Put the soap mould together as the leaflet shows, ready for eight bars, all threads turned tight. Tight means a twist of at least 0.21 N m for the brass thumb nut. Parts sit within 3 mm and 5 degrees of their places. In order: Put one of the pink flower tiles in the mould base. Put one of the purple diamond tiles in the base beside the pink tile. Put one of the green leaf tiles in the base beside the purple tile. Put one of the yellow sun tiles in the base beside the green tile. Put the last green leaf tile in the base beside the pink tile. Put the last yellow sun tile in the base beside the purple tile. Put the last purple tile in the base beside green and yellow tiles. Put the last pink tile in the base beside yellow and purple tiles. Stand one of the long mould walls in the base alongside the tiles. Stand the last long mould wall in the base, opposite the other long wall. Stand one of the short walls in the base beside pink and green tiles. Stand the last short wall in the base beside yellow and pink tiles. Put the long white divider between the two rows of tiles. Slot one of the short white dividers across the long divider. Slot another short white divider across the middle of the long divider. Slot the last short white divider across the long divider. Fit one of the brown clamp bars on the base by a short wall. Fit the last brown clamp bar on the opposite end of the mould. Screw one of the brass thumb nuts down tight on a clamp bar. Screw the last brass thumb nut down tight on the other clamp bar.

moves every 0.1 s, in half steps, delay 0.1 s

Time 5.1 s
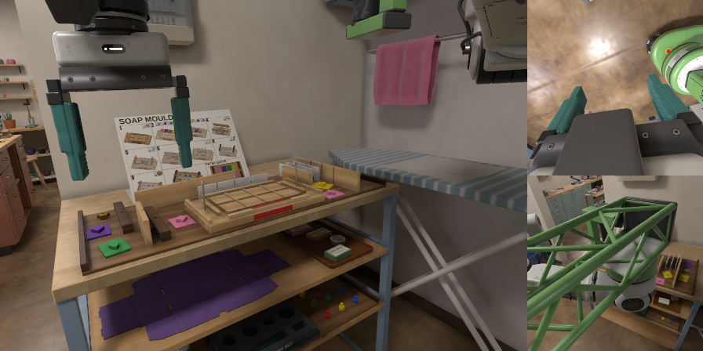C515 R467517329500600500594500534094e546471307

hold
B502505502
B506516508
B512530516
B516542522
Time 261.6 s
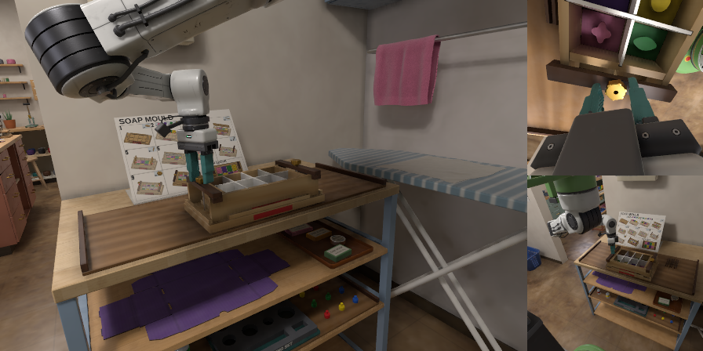C515 R459552438500600500593500463039e444487356

R500498500500382500500
R502500499500380500500
R500500500500380500500
R500500500500380500500
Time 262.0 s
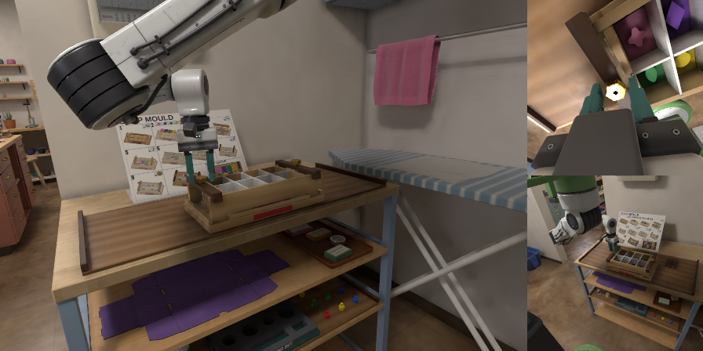C515 R459552438500600500589500546039e452499355

R500500500498382501500
R500500500498382501500e542554509
R500500500500382500500
R501498502500380500500
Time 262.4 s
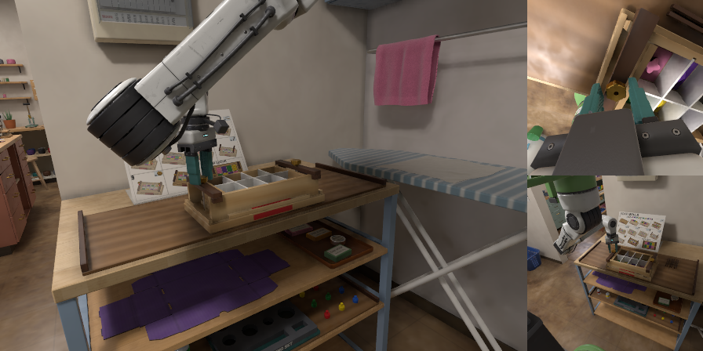C515 R458552438500600500523500597039e461511357

R501498502500380500500e554554517
R500500500500382500500
R499500498500382500500e542536516
R502500499498380501500e519518509
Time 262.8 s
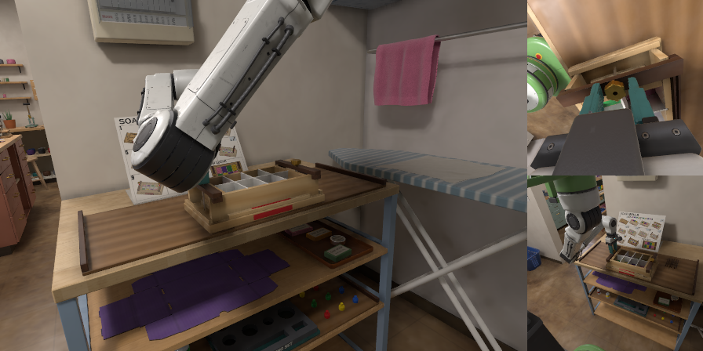C515 R459552438501600500441500581039e472521360

R500500500498382501477e501502502
R501500502501394502500e500500500
R500500500501408502500e499500498
R502498499500442500500
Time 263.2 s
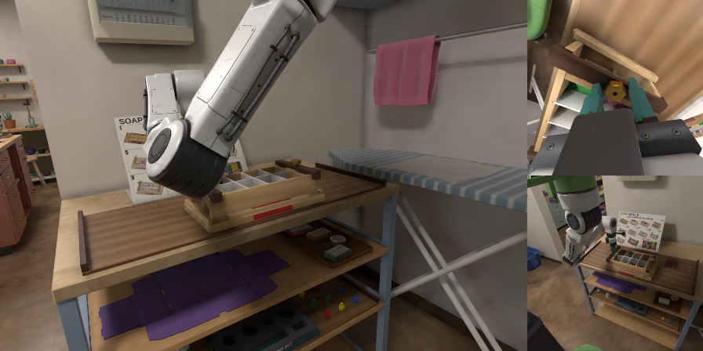C515 R458552438500600500401500514035e472522361

R500498500500476500500e498500501
hold
hold
hold
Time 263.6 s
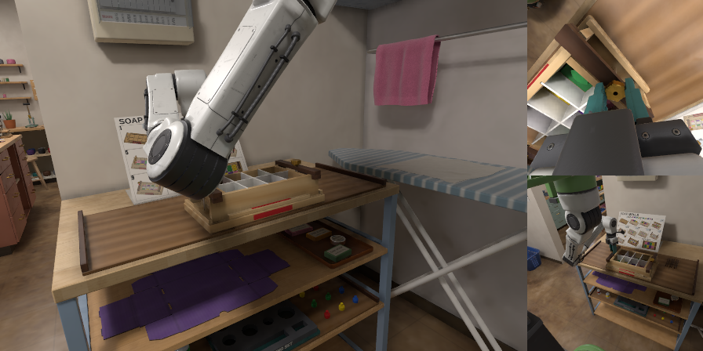C515 R459552438500600500400500496030e472522361

hold
R500498500500534500500
R500498500500568500500e465468485
R500498500500596500500
R500498500500610500500e445444481
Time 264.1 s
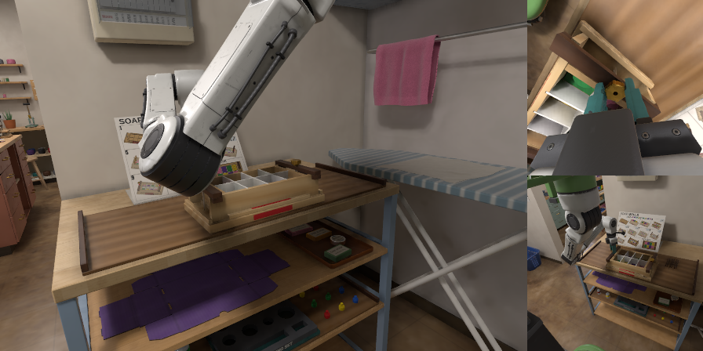C515 R459552438500600500404500527030e467516358

R500498500500618500500
R500498500500620500500
R500498500500620500500e447438491
R500498500500620500500
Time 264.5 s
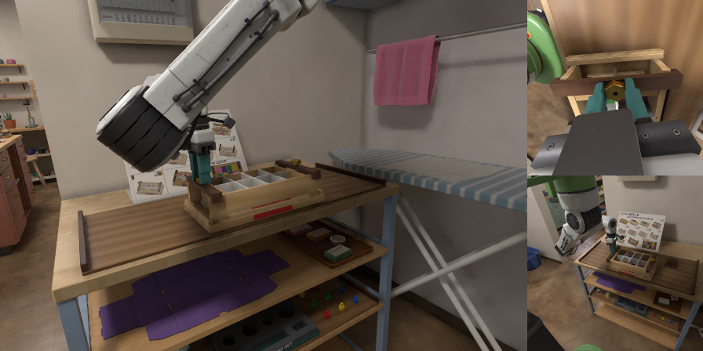C515 R459552438500600500456500590030e456504355

R500498500500620500500
R500498500500618500500e459440501
R500498500500618500500
R500498500501620502500
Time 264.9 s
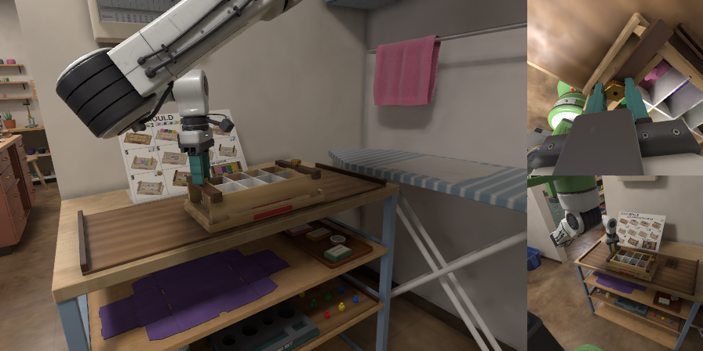C515 R459552438500600500540500592030e447492356

R500498500501620502500
R499498498500620500500e470442512
R499498498500618500500
R499498498500618500500
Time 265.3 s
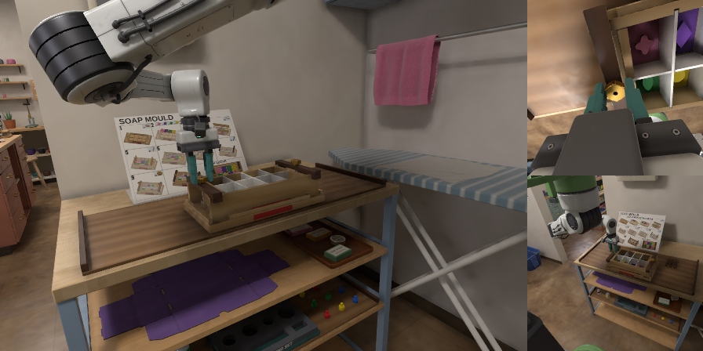C515 R459552438500600500596500529030e441481358

R499498498498620501500
R499498498499620503500e480448518
R499498498501620502500
R499498498500618500500
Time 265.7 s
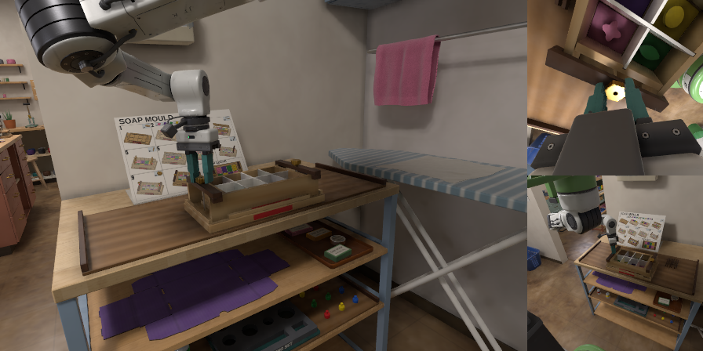C515 R459552438500600500585500447030e437471361

R499498498500618500500
R499498498501620502500
R497498499501618502500e490458520
R497498499499614503500e495484509
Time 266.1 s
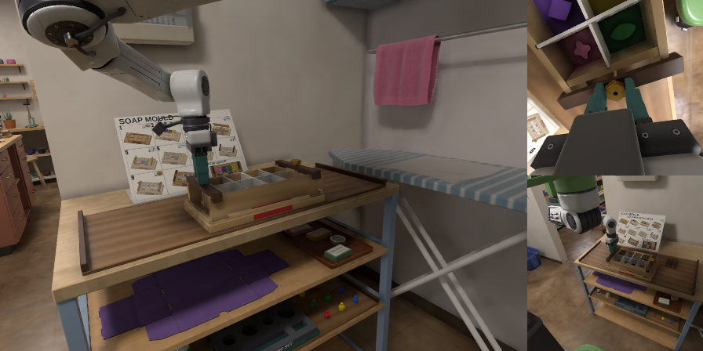C515 R459552438501600500515500401030e435463364

R497498499501614502500
R497498499500614500510e499494503
R498498501500604500509
R498498501500590500500e500500500
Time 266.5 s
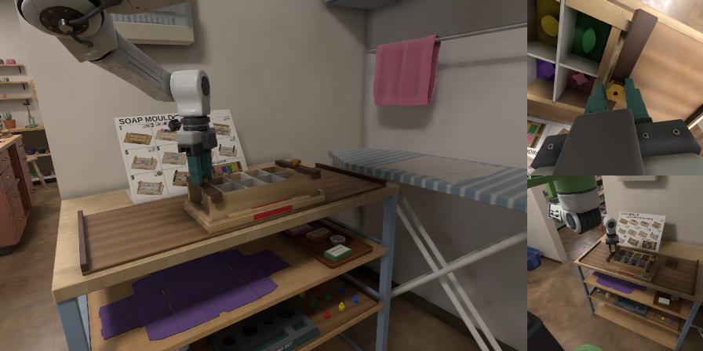C515 R459552438501600500439500421030e435461365

R498498501501558502500
R498498501501522502500
R500500500500478500500
R502500499500440500500
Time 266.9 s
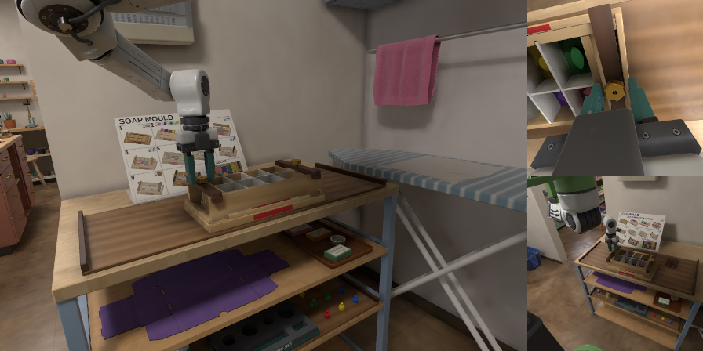C515 R458552438500600500417500444039e435462365

R502500499500410500500
R502500499500392500500
R500500500500386500500
R500500500500384500500
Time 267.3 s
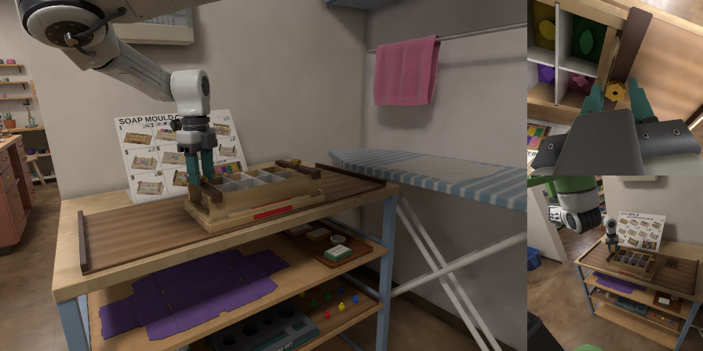C515 R459552438500600500469500405039e437470361

R500500500500382500500
R500500500500382500500
R500498500500382500500e516540488
R502498499500382500500
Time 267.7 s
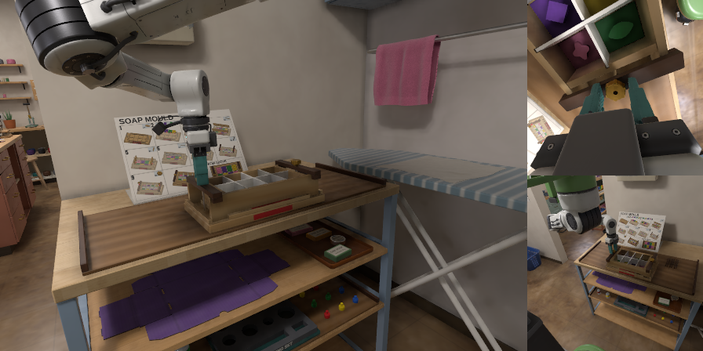C515 R458552438500600500550500414039e441479358

R502500499498382501500
R500500500498384501500
R500500500500384500500
R500500500500382500500
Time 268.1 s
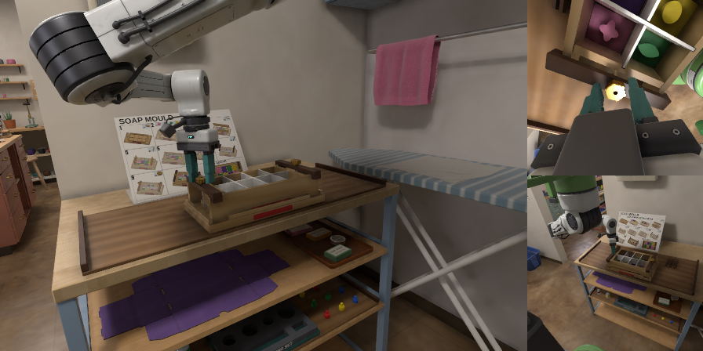C515 R459552438500600500598500480039e446490356

R500500500500382500500e531552497
R500500500500382500500
R500500500500382500500
R500500500500384500500
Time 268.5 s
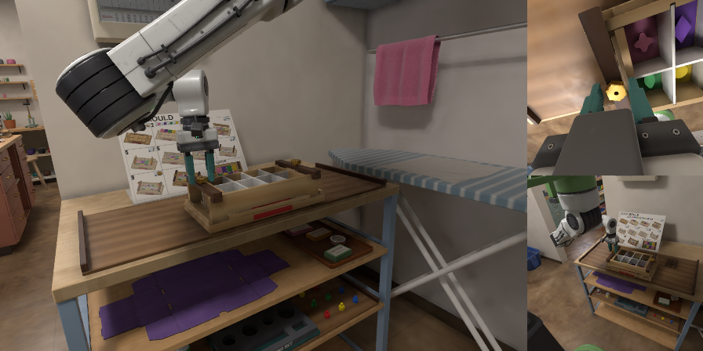C515 R458552438500600500579500561039e454502355

R500500500498384501500e543554507
R500498500498382501500
R502500499500382500500
R502500499501384502477e551552514
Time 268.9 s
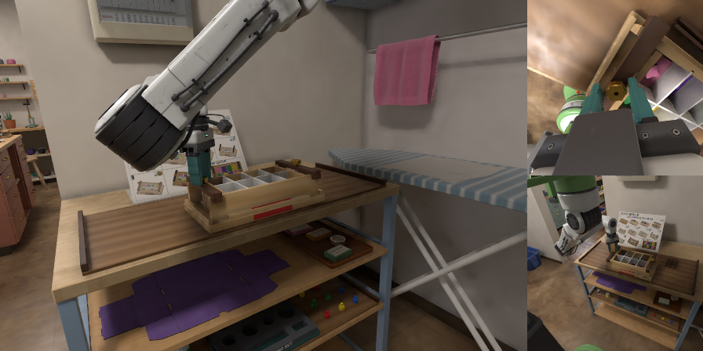C515 R458552438500600500507500600039e464514357

R500500500500394500500e521522508
R500500500500410500500e488488499
R500500500500442500500e480480494
R500498500500476500500
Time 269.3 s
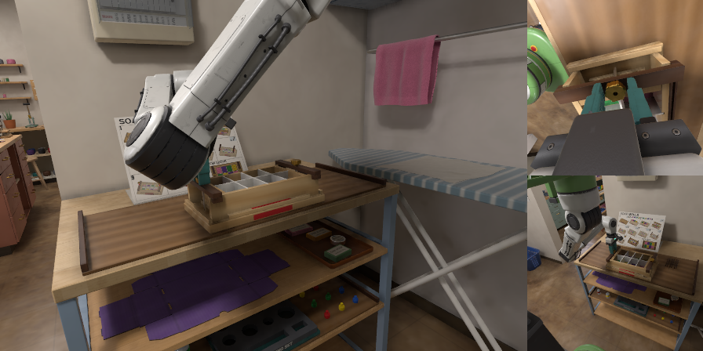C515 R459552438500600500440500580031e465514357

hold
hold
R500498500500500500500
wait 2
R501498502500534500500e456450490
R501498502500568500500e425414486
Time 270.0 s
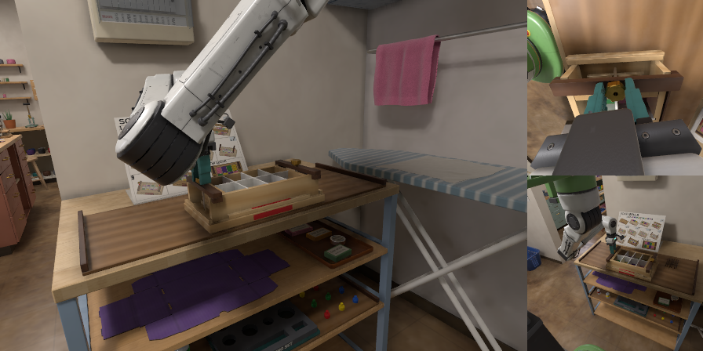C515 R459552438500600500438500578030e461511357

R500498500500592500500
R500498500500604500500e453438498
R500498500500610500500
R500498500500608500500e462442504
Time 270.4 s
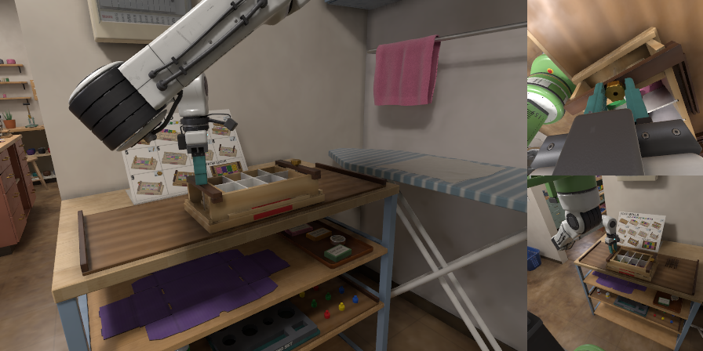C515 R459552438500600500500500600030e450497355

R500498500501608502500
R500498500501608502500
R500498500500610500500e480464505
R499498498500610500500
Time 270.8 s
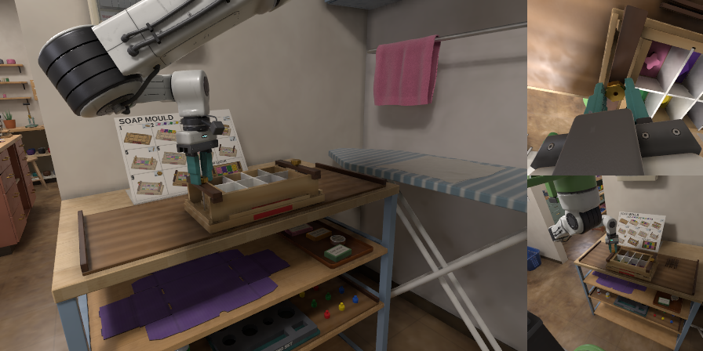C515 R459552438500600500571500571030e444487356

R499498498500608500500
R499498498500608500500
R499498498498608501500e478454515
R499498498498608501500
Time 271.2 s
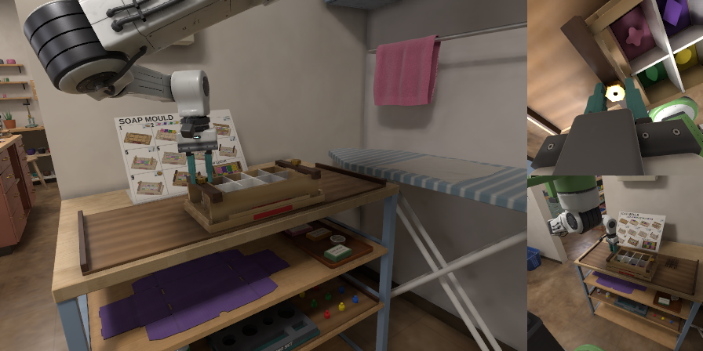C515 R459552438500600500600500500030e440479358

R499498498500608500500
R499498498500610500500e483454516
R499498498501610502500
R497498499501606502500
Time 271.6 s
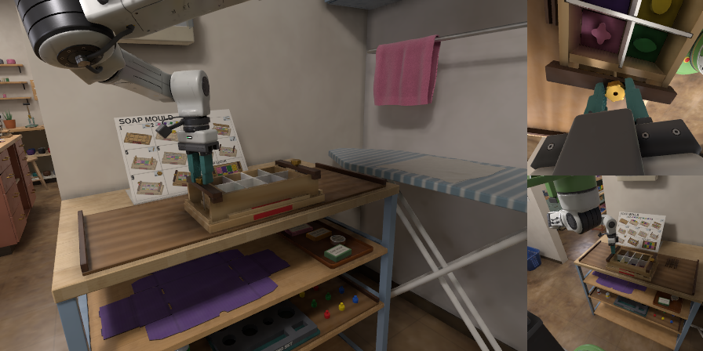C515 R459552438501600500571500429030e437470361

R497498499501598502500
R497498499501584502500
R497498499499552503500
hold
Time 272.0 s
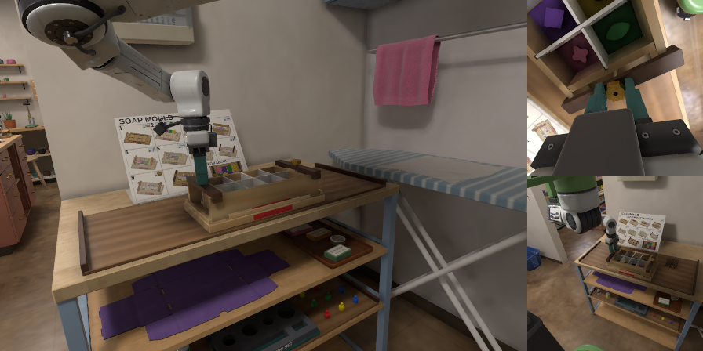C515 R459552438501600500513500401030e435465364

hold
R497498499500500500500
hold
hold
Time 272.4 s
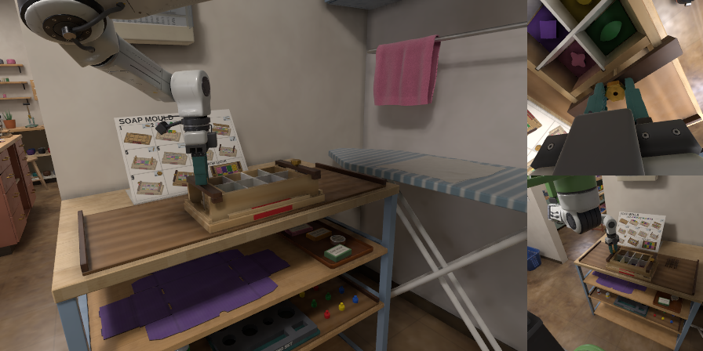C515 R459552438500600500509500400030e435464364

R497498499500532500500e496484506
R497498499500566500500
R497498499501582502500e500498500
R498498501501576502500
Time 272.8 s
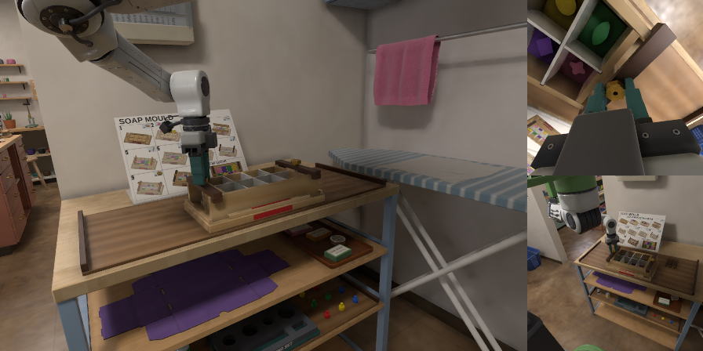C515 R458552438500600500472500404030e435462365

R502498499500550500500
hold
hold
hold
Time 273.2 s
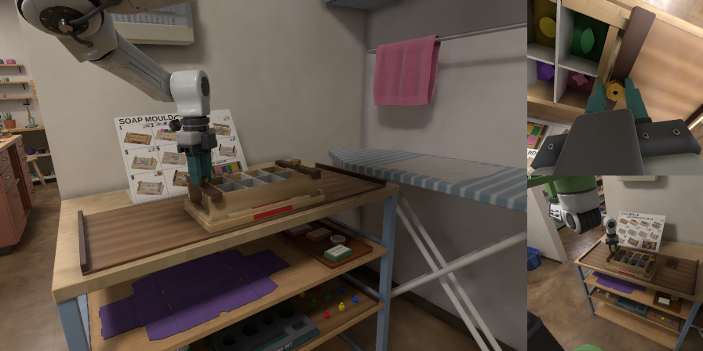C515 R459552438500600500452500412029e435462365

R501498497500520500500
R501498497500538500500e500494504
R501498497500546500500e504512494
R501498497498544501500e505520491
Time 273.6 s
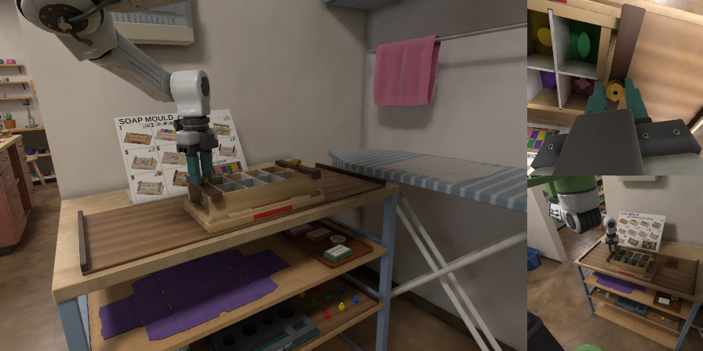C515 R459552438500600501435500424029e435462365

R499498498498528501500
R499498498500512500500
hold
hold
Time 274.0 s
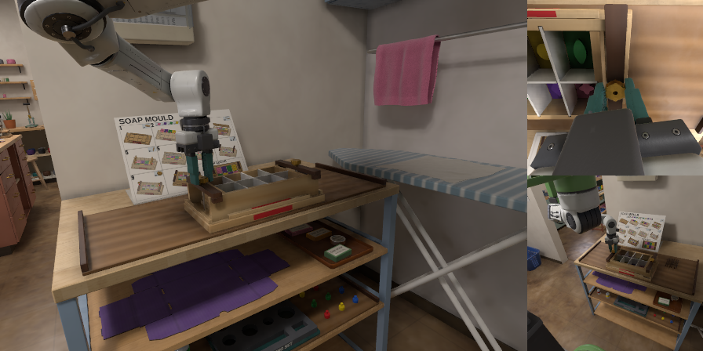C515 R459552438500600500427500432030e435464364

hold
Re508526488
Re517556475
R500498500e526576470
Re529578473
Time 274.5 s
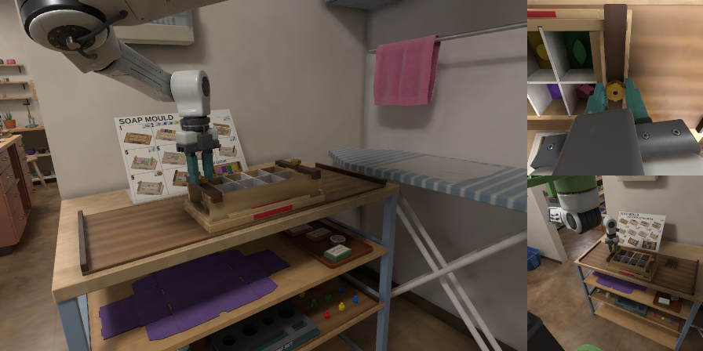C515 R459552438500600500426500432030e438474360

Re533576476
Re535574481
Re539572484
Re541570490
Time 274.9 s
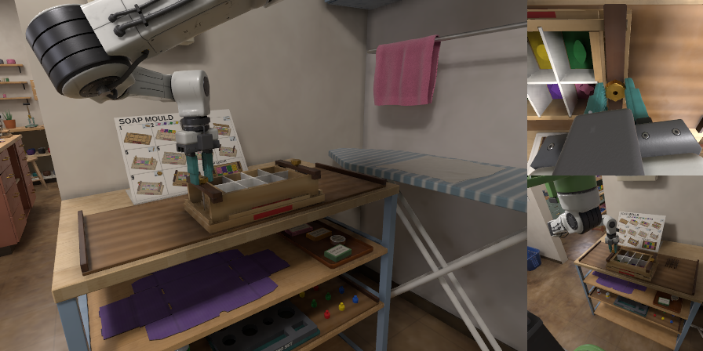C515 R459552438500600500426500433030e446489356

Re543570493
Re543566498
Re530544499
hold
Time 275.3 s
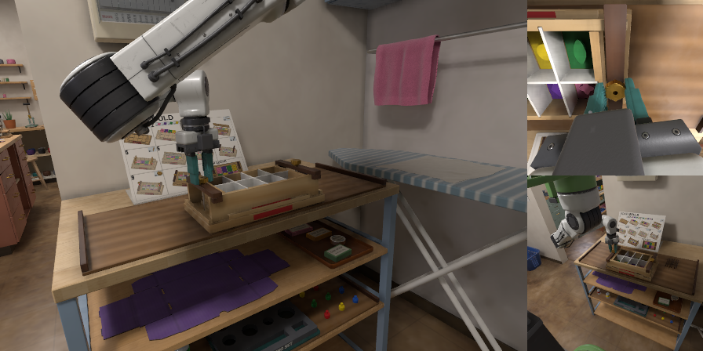C515 R459552438500600500426500432030e454502355

hold
R499498498500500500512
Re490486498
hold
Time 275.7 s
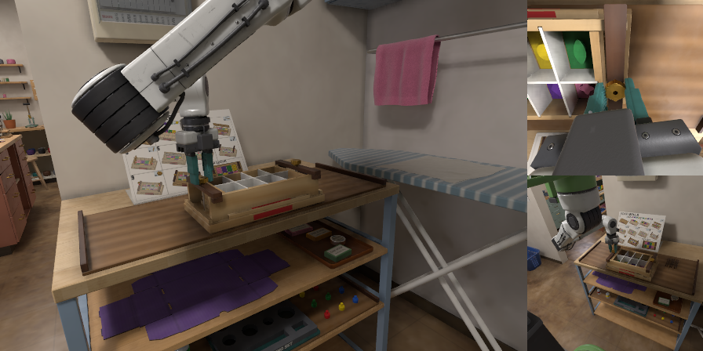C515 R459552438500600500426500432030e453501355

hold
hold
R502500499
hold
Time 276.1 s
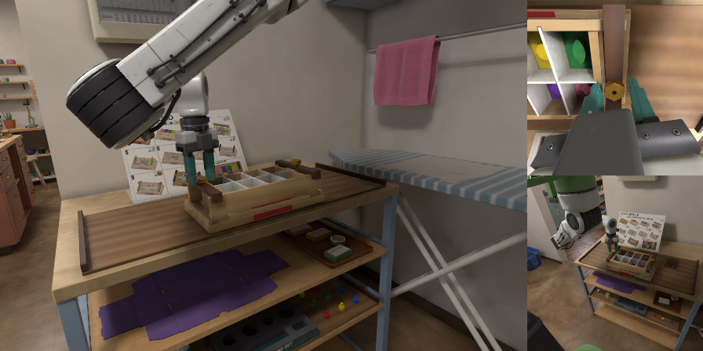C515 R458552437500600500426500432042e453500355

hold
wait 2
R501476497e482474499
R504450494500500500518e469452499
R507432490e464440499
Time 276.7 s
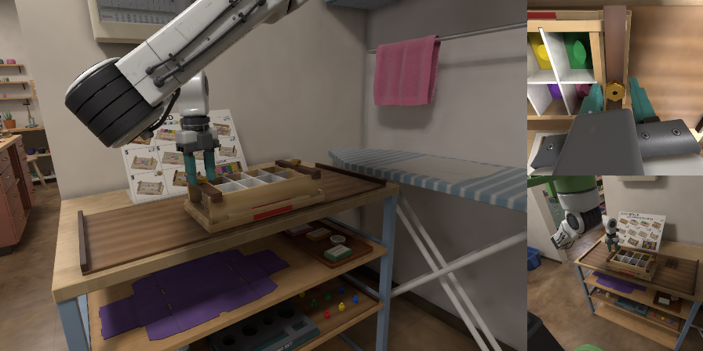C515 R459549437500600500426500432042e450495355

R509426487e463434497
R509424485e469438495
R509430485499500498500e473438495
R508444490e477440497
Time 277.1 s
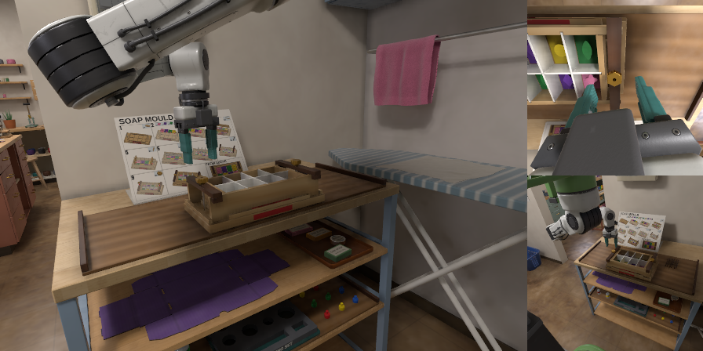C515 R460534434500600500426500432060e443482354

R506460493e484458499
R503478497e493482499
Re497494499
hold
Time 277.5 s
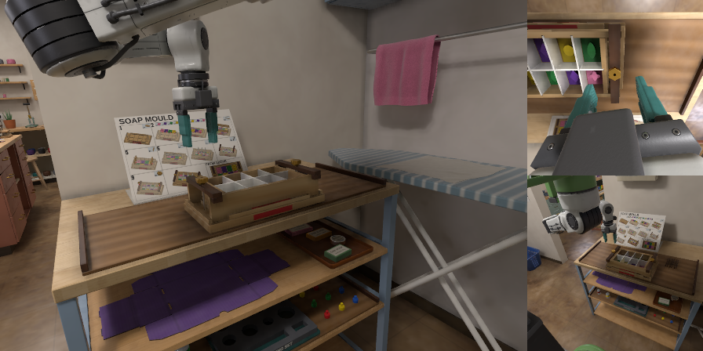C515 R461527433500600500426500432060e441477354

hold
hold
hold
hold
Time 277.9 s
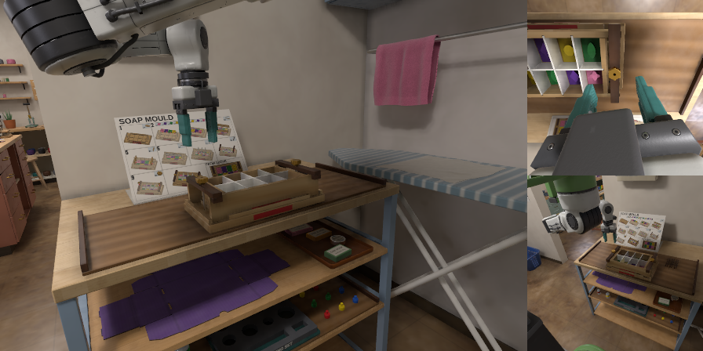C515 R461527433500600500426500432060e441476354

hold
hold
hold
hold
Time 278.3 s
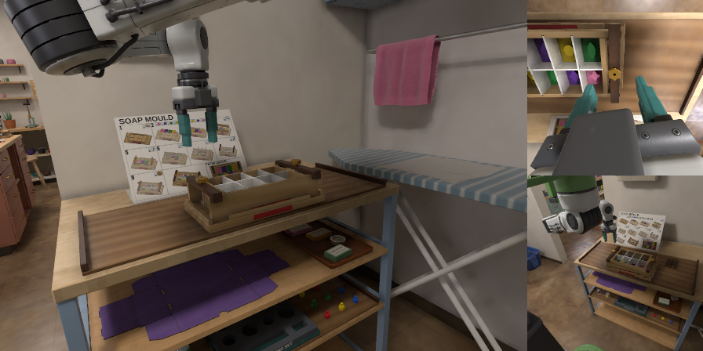C515 R461527433500600500426500432060e441477354

done
